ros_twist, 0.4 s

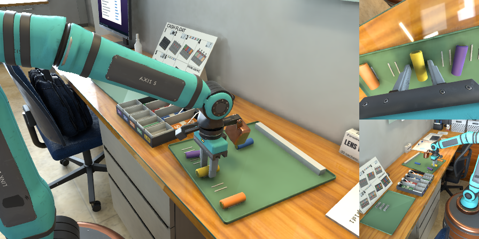R 523 -26 27, 0 0 -100, -3 100 0, 40. Camera 198 -577 561, 34 80 -50, 92 -39 0

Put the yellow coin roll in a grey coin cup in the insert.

twist: {linear: {x: -0.001, y: 0.001, z: 0.000}, angular: {x: 0.02, y: -0.01, z: 0.00}}
gripper: {position: 0.000}
